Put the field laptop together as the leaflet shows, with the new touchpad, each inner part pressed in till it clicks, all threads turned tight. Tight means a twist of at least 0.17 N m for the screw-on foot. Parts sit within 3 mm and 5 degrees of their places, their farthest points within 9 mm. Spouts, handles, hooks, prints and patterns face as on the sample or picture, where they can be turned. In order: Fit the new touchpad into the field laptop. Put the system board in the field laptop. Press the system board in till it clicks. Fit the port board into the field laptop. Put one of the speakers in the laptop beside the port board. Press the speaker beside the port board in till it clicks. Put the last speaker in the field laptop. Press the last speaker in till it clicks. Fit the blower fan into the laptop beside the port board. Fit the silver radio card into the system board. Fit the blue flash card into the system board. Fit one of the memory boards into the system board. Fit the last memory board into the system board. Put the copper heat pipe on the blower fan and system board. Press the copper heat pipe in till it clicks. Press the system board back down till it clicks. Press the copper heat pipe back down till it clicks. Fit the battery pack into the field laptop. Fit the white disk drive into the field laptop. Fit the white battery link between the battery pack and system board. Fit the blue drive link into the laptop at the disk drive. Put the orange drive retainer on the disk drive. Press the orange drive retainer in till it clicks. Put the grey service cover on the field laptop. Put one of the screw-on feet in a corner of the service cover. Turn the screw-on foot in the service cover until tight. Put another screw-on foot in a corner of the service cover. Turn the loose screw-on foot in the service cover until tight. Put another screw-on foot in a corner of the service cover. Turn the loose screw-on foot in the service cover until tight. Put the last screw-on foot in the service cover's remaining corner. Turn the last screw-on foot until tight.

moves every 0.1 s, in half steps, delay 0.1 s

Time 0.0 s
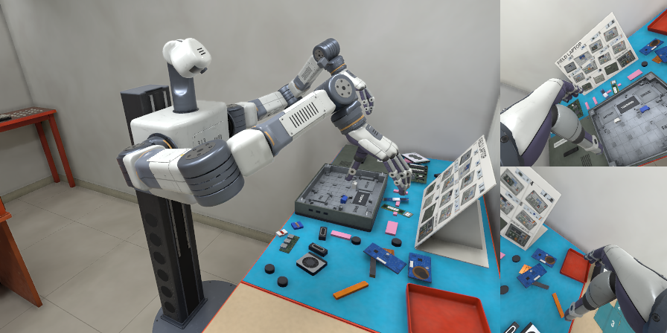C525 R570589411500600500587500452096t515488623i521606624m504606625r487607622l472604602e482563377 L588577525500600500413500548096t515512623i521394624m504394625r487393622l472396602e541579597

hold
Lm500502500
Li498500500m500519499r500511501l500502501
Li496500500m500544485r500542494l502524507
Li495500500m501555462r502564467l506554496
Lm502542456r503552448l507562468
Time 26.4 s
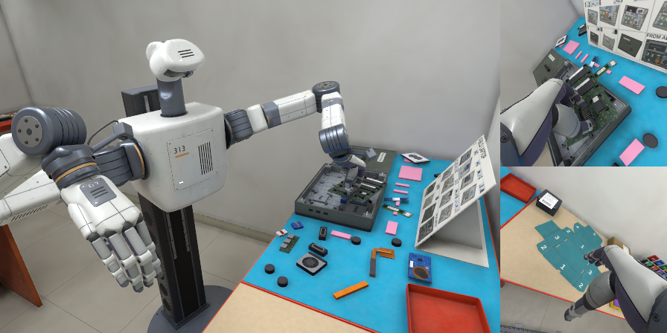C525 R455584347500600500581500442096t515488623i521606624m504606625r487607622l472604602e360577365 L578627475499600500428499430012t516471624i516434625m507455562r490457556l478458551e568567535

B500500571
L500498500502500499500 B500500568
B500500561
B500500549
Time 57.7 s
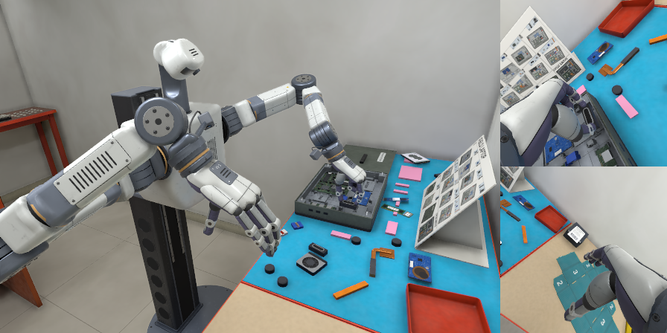C525 R494584359500600500594500467096t515488623i521606624m504606625r487607622l472604602e402577349 L576637469500600500414500551022t515479625i515429626m506455562r490457556l478459551e553566563

hold
hold
hold
L500512500500502500500
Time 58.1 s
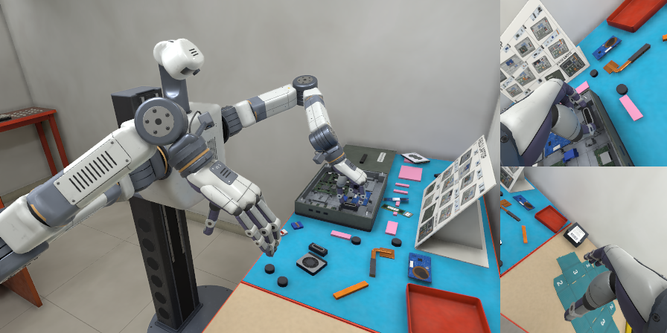C525 R494584359500600500594500467096t515488623i521606624m504606625r487607622l472604602e402577349 L577637470500600500413500549022t515479625i515429626m506455562r490457556l478459551e553566562

L501522502500504500500
L499536503
L501540502
L500534500
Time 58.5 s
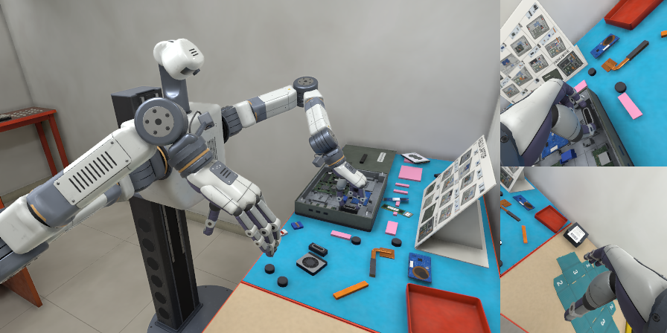C525 R494584359500600500594500467096t515488623i521606624m504606625r487607622l472604602e402577349 L576642470500600500414500551022t515479625i515429626m506455562r490457556l478459551e554569562

L500520500
hold
hold
L500506500
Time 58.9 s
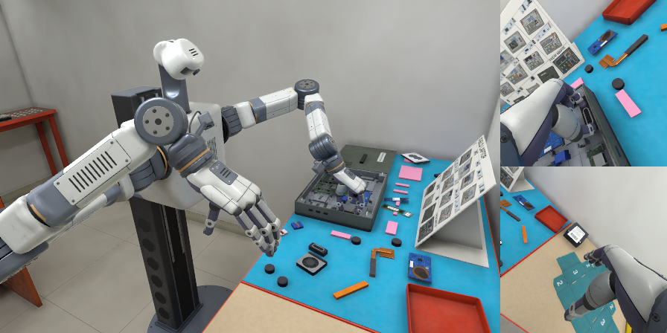C525 R494584359500600500594500467096t515488623i521606624m504606625r487607622l472604602e402577349 L577645470500600500414500550022t515479625i515429626m506455562r490457556l478459551e554570562

hold
hold
L500504500t501487497i502511497m500500501r500500501l500500501
L500500500t500493499i501506499m500501505r500501502l501502502
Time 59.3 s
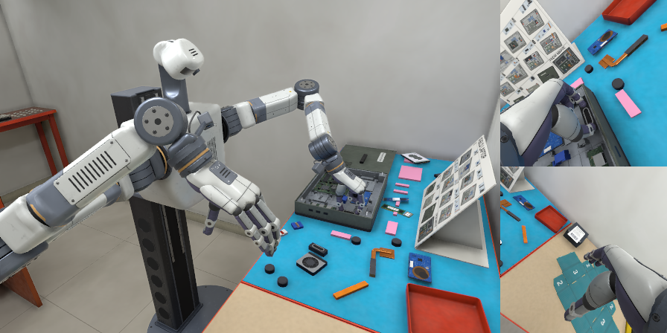C525 R494584359500600500594500467096t515488623i521606624m504606625r487607622l472604602e402577349 L577645470500600500414500550022t515479625i515429626m506455563r490457556l478459551e555570562

L502492504t500499499i500499499m500502508r500502505l501502505e496486502
L502482505t500502500i500497500m500500507r500502508l501502507e494486507
L502482504i500497500m500500506l500501506
Lm500500505r500501505
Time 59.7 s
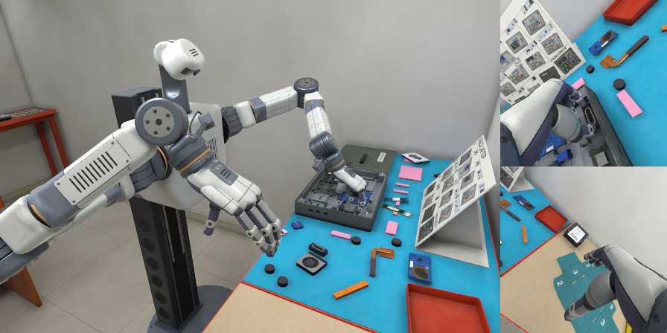C525 R494584359500600500594500467096t515488623i521606624m504606625r487607622l472604602e402577349 L577643470500600500414500550024t515480625i515426625m506456571r490459564l479461558e554568563

Lt500501500r500500502l500500502
Lr500500501
L500500500
Lt500494500i500505500
L501498502
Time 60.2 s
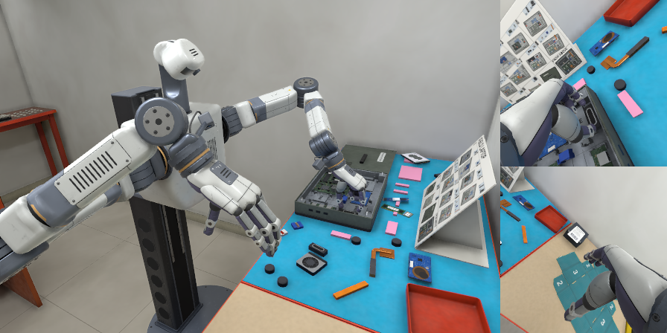C525 R494584359500600500594500467096t515488623i521606624m504606625r487607622l472604602e402577349 L577643470500600500414500550025t515481625i515425625m506457574r490459566l478461560e554568563

L503498501498500501500i500505500
Lt500495500i500505500
L500502500t500495500i500505500
Lt500495500i500505500
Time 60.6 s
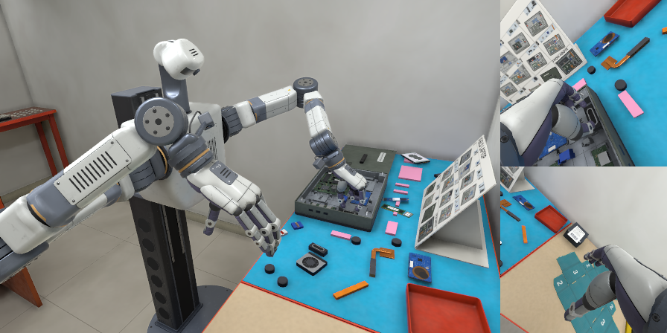C525 R494584359500600500594500467096t515488623i521606624m504606625r487607622l472604602e402577349 L577642471500600500414500550016t515475625i515431626m506457574r490459566l478461560e554568563

L500504500t500495500i500506500
Lt499495500i500506500
L500504500t499495500i500506500
L500504500t500495500i501506500
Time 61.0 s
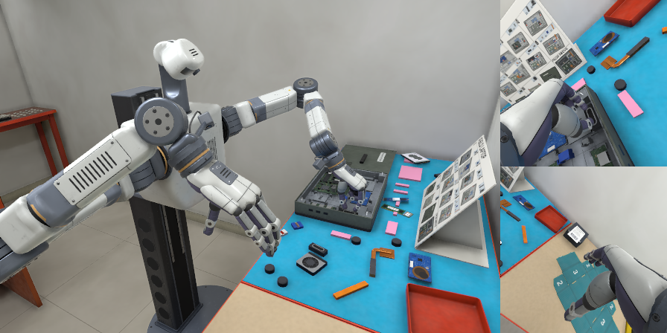C525 R494584359500600500594500467096t515488623i521606624m504606625r487607622l472604602e402577349 L577643471500600500414500550005t515468625i515438626m506457574r490459566l478461560e554569563

L500504500t500498500i500502500
L500504500t501489496i502512496m500500499r500500499l500500499
L500506500t500498499i500502499m500499500r500500501l501500500
L500506500t501488496i502512496m500500498r500500499l501500499
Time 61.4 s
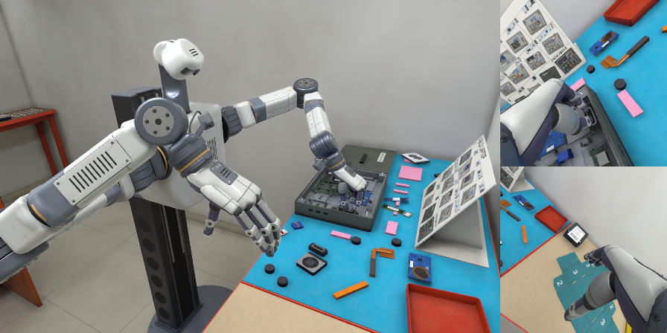C525 R494584359500600500594500467096t515488623i521606624m504606625r487607622l472604602e402577349 L577644471500600500414500550000t515460623i517447624m506457574r490459565l478461559e554569563

L500508500t501488496i502512496m500500497r500500497l501500497
L500510500t503477490i504522489r500500497
L500512500t502484494i503515493m500500497r500500497
Lt500504502i499494502m500500503r500500502l500500502
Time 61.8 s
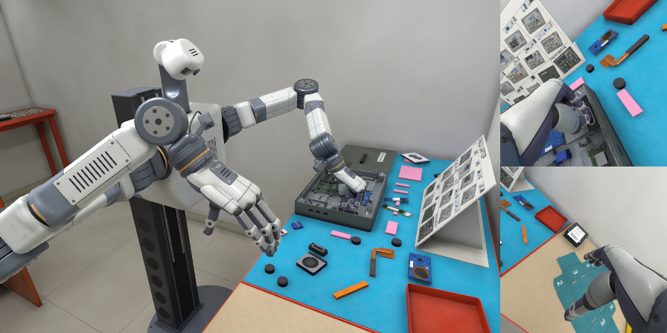C525 R494584359500600500594500467096t515488623i521606624m504606625r487607622l472604602e402577349 L577645471500600499414500551000t515458623i517449624m507457571r490459563l479461557e554570563

Lt500505501r500500502l500500502
Lt500505501
Li500496501r500500502l500500502
hold
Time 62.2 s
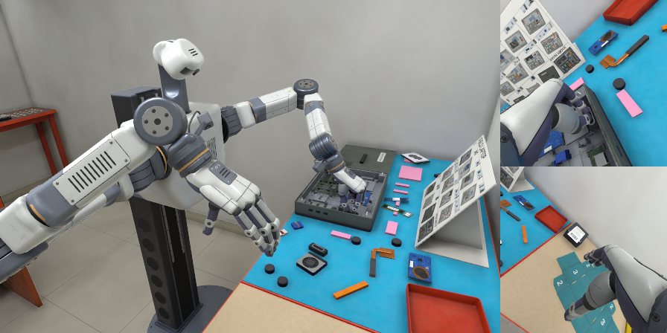C525 R494584359500600500594500467096t515488623i521606624m504606625r487607622l472604602e402577349 L577645470500600499414501551000t515460623i516446625m507457574r490460565l479461558e554570563

Lt500503501i499496501
Lt500502500i499500500
L501514502t501494498i501507497m500500498r500500498l500499498
L501518502t502487495i503514494m500500497r500500497l501500497
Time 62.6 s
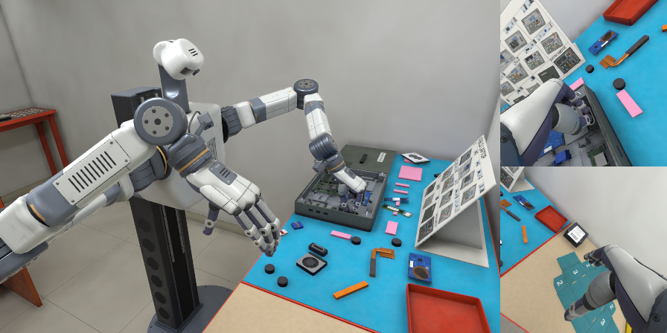C525 R494584359500600500594500467096t515488623i521606624m504606625r487607622l472604602e402577349 L577645470500600499414501551000t515461623i516445625m506457574r490460566l479461560e554570563

L499522503t503480492i504519491m500500497l501500497
L499526503t503477490i504522489m500500497r500500497l501499497
L501530502t503476488i504523487m500500497r500500497l501500497
L502534504t504476489m500500497l500500498
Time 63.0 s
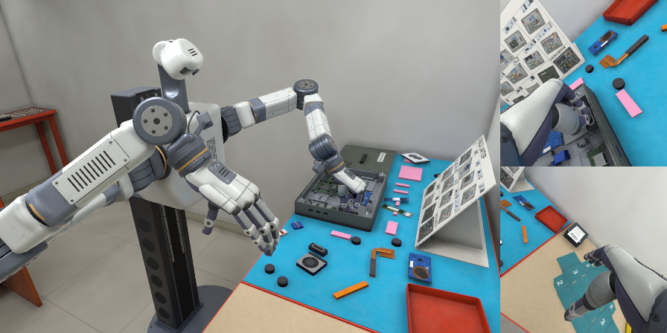C525 R493583359500600500594500467096t515488623i521606624m504606625r487607622l472604602e402577349 L577645470501600499414501551000t514458622i517450624m507457570r490460562l479460556e554570562

Lt504478490i504521489m500500497r500500497l500500498
L503534503503500503500t504480492i504519491m500500497l500500498
Lt503483493i503517492m500500497r500499497l500499498
Lt503485494i503514493m500500497l500499498
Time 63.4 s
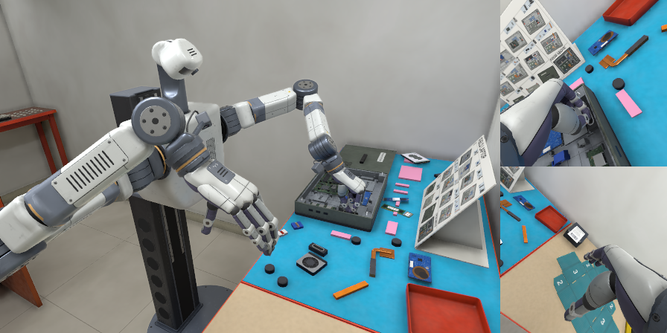C525 R493583359500600500594500467096t515488623i521606624m504606625r487607622l472604602e402577349 L577646470501600499414501551000t514458622i517450623m507457567r490460559l479460553e554571562

Lt503487496i502511495m500500497r500499498
L502530504t503490497i502508497m500500499r499500499
L502524505t502503500i500495500m500500502r500501502l501501503
L502514505t501518502i498480502m500500507r500501506l500501504
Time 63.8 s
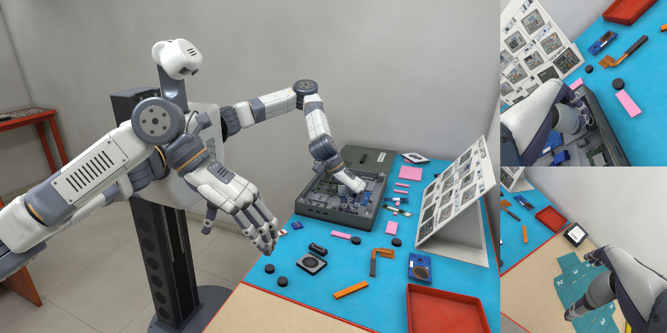C525 R493583359500600500594500467096t515488623i521606624m504606625r487607622l472604602e402577349 L577645470500600499414501551000t514458622i517450624m507456564r490459557l479459552e554571562

L502500504t500523502i497475502l500501507e498492501
L500474500t500527503i497473503e495478504
L497446497500502500500t500522501i498478501m500500502r500500502e492470506
L476436475500506500500t500507500i499492500m500500504r500500502
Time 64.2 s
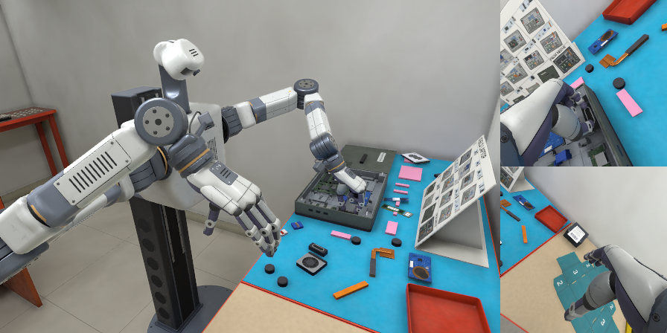C525 R494584359500600500594500467096t515488623i521606624m504606625r487607622l472604602e402577349 L577643470499600500414500551026t515481624i515424626m507456571r490460563l478461559e553567563

L445456445500514500500t500499500i500502500r500500502
L421484419502520499500t500495500r500500502
L414504409500524500500e523484409
L413514407500524500500i500502500e522488401
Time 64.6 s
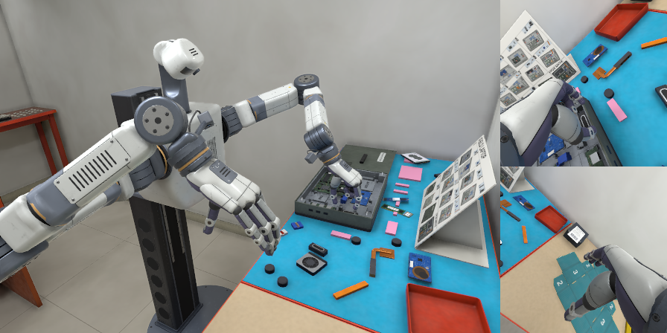C525 R494584359500600500594500467096t515488623i521606624m504606625r487607622l472604602e402577349 L567635460500600500419500559028t515483624i515423626m507457574r490460565l479461559e556563552

L415520411500524500500e519494398
L422522421500520500500e515504404
L440526437500516500500e510510424
L463520461498510501500e504514450
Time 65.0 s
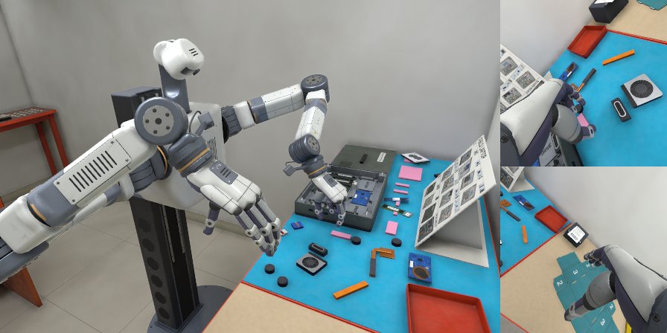C525 R494584359500600500594500467096t515488623i521606624m504606625r487607622l472604602e402577349 L551639443500600500429500570026t515482624i515424626m507457574r490460566l479461559e559563533

L484512483e502508480
hold
hold
L500500500
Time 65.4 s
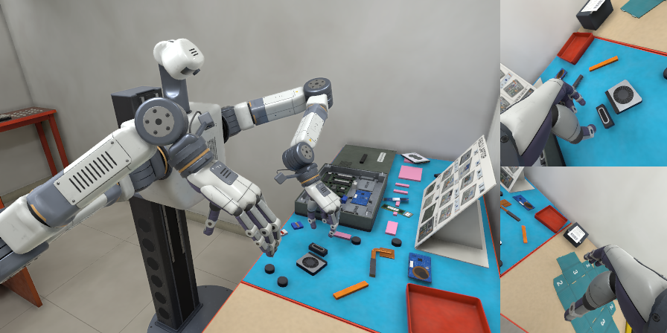C525 R494584359500600500594500467096t515488623i521606624m504606625r487607622l472604602e402577349 L548641440500600500431500572026t515482624i515424626m507457574r490460566l479461559e560564531

L499502498
L496512495
L492526491502500499500
L485542485
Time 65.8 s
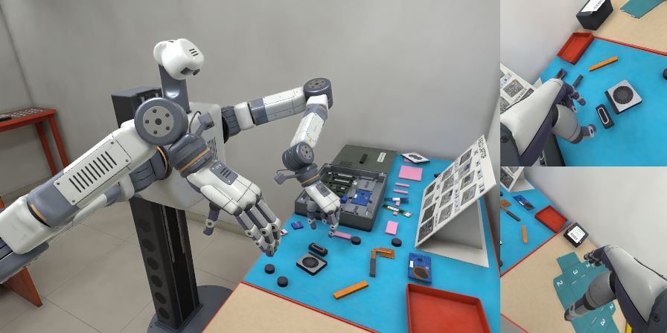C525 R494584359500600500594500467096t515488623i521606624m504606625r487607622l472604602e402577349 L547642439500600500431500572026t515482624i515424626m507457574r490460566l479461559e560565529

L483550481
L487544486
L495532493
L500520500
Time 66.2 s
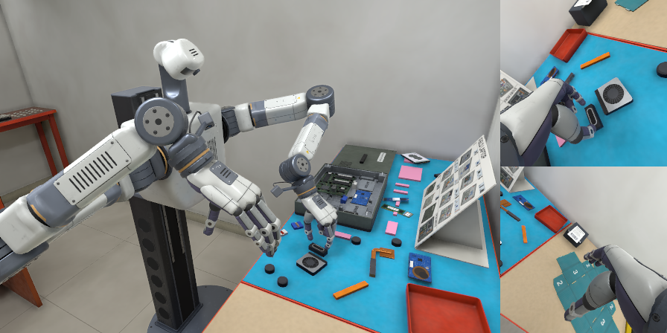C525 R494584358500600500594500467096t515488623i521606624m504606625r487607622l472604602e402577349 L545651436500600501431499572026t515482624i515424626m507457574r490460566l479461559e561571524

L500512500
L500506500
L500504500
Le498496496
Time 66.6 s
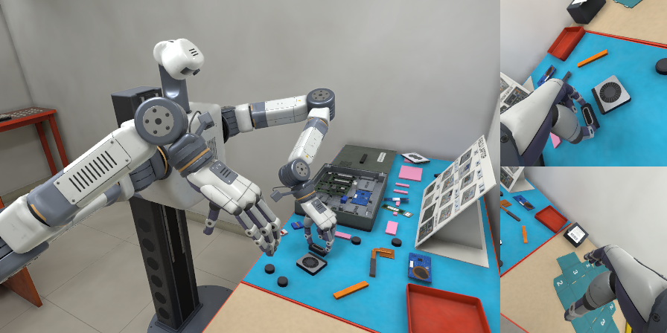C525 R494584359500600500594500467096t515488623i521606624m504606625r487607622l472604602e402577349 L545653436500600500431500572026t515482624i515424626m507457574r490460566l479461559e561572524

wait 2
Li501500499
Lt500496500i500506500
Li500505500
hold
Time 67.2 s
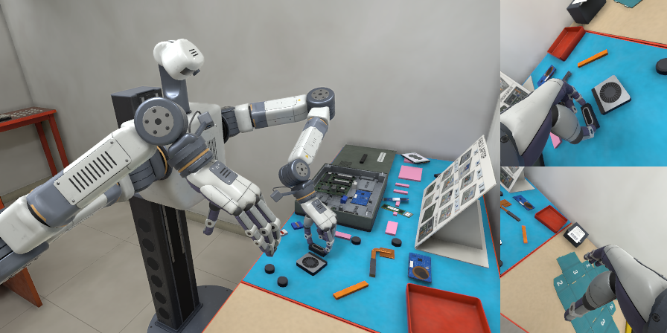C525 R494584359500600500594500467096t515488623i521606624m504606625r487607622l472604602e402577349 L545653436500600500431500572026t515482624i515426625m507457574r490460566l479461559e561571523

Lt500495500i500506500
Li501507500
Lt501499500i501503500
Lt501493499i501508498m500500499r500500499
Lt501488498i501513497m500500497r500500497l500500498
Lt501486498i502515497l501500497
Lm500500497r500500497
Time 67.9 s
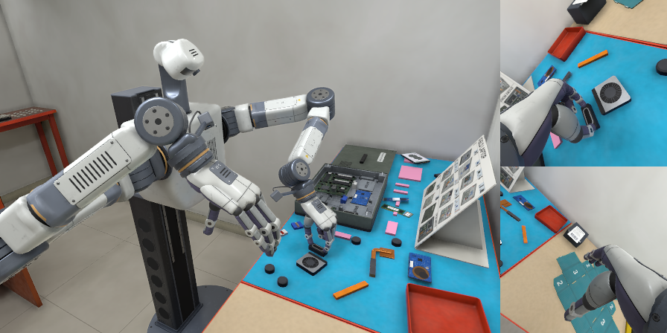C525 R494584359500600500594500467096t515488623i521606624m504606625r487607622l472604602e402577349 L545653436500600500431500572022t515480625i515429625m507456572r491460563l479461558e561571523

Lm500500497r500500497l501499498
Lm500500497l501500498
Lm500500497r500500497l500500498
hold
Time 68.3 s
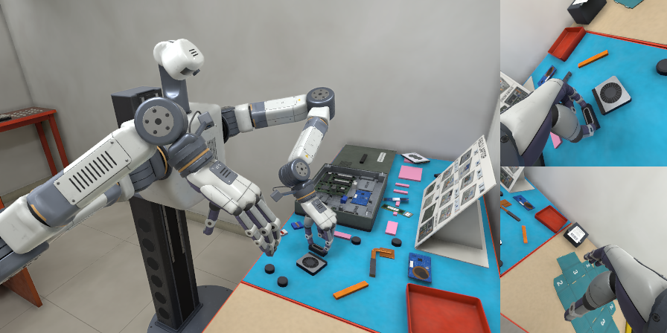C525 R494584359500600500594500467096t515488623i521606624m504606625r487607622l472604602e402577349 L545652436500600500431500572022t515480625i515429626m507456568r491460560l479460555e561571523

Lt501486497m500500497r499500497l500500498
hold
Lm500500497r500499498l500499498
hold
Lm500499498
Lm500499498r499499499l500499499
hold
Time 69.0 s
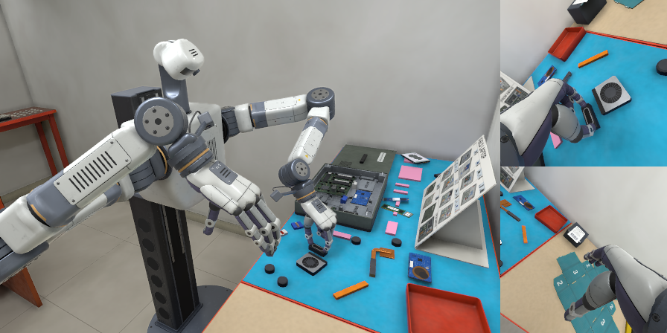C525 R494584359500600500594500467096t515488623i521606624m504606625r487607622l472604602e402577349 L545652436500600500431500572023t515480625i515429626m507455563r490459557l478459551e561571523

hold
L498500501r500498499
L499488503
L504460509
L516430521500498500500
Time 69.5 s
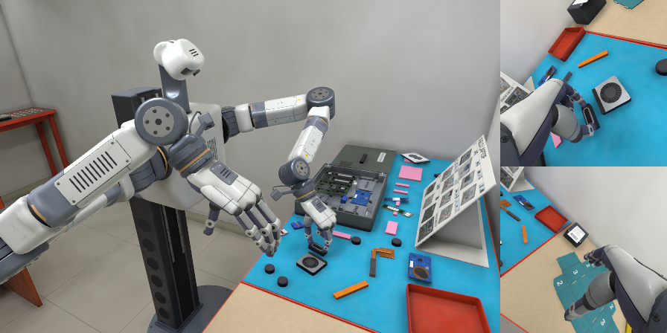C525 R494584358500600500594500467096t515488623i521606624m504606625r487607622l472604602e402577349 L545650437500600500431500572023t515480625i516429626m507455563r490457556l478459551e561570525

L535418550500494500500e489446575
L553426577500492500500e485452609
L569440598500492500500e477470632
L574452605500492500500e471488637
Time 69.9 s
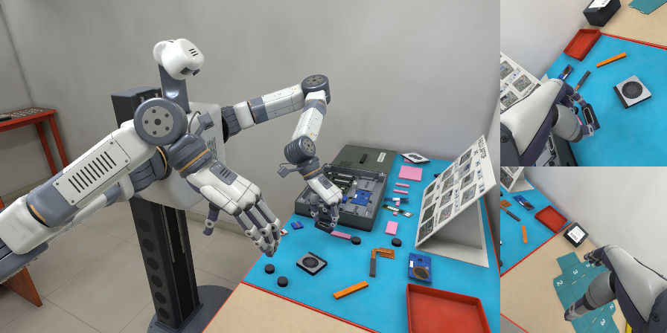C525 R494584359500600500594500467096t515488623i521606624m504606625r487607622l472604602e402577349 L554636449500600500428500569022t515480625i516429626m507455563r490457556l478459551e558561543

L576462609500492500500e463502634
L576468609500492500500e456512628
L577474611502490499500e452522619
L579478612502490499500e448530610
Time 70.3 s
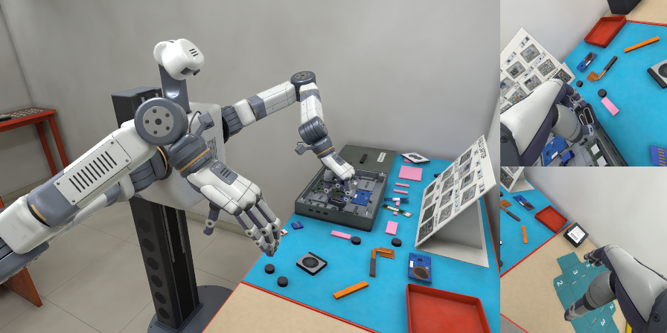C525 R494584359500600500594500467096t515488623i521606624m504606625r487607622l472604602e402577349 L566630468500600500425500566022t515480625i516429626m507455563r490457556l478459551e552562563

L579484612500490500500e445534598
L579488612500490500500
L578492614500490500500
L578496614502492499500
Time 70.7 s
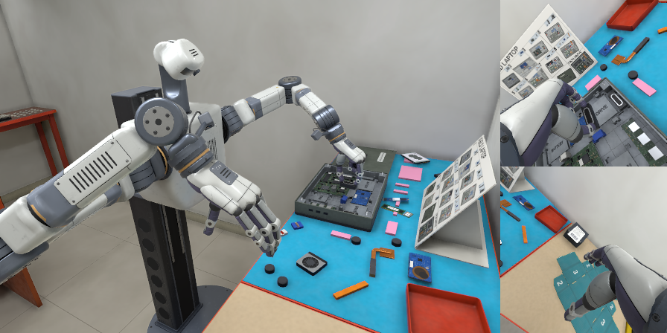C525 R494584359500600500594500467096t515488623i521606624m504606625r487607622l472604602e402577349 L582627489500600500420500560022t515480625i516429626m507455563r490457556l478459551e541568583

L580502613502492499500
L580506613502490499500
L579512612500490500500
L578518612500490500500
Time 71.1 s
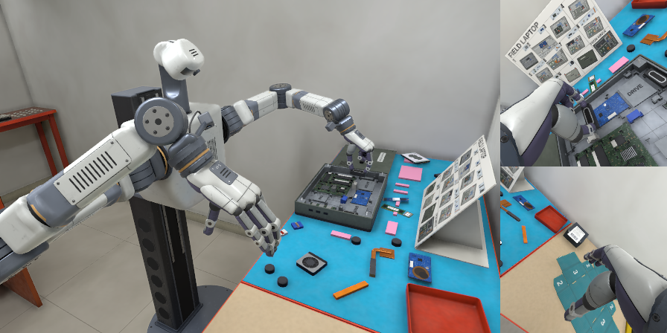C525 R494584359500600500594500467096t515488623i521606624m504606625r487607622l472604602e402577349 L598627514500600500416500555022t515480625i516429626m507455563r490457556l478459551e530578595

L577528611500490500500
L572538604502492499500
L558544584502494499500
L540540557502496499500
